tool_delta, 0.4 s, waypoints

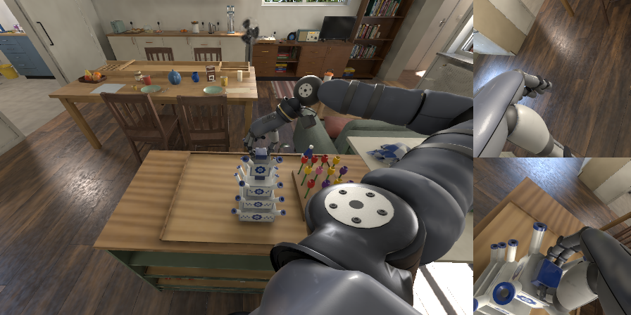R 76 382 435, 0 100 0, -100 0 3, 30, tips 16 23 124, 24 68 125, 6 68 125, -10 42 56, -22 42 51. L -553 252 43, 0 100 0, 72 0 -70, 96, tips 15 12 123, 21 -106 124, 4 -106 125, -13 -107 122, -28 -104 102. Base. Head -46 43. Camera 706, 0 68 73, 100 0 0

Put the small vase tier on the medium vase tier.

R500494505500501500485t504537485i497481493m499480492r500500500l500500500 L499499501 B500500500 E500500
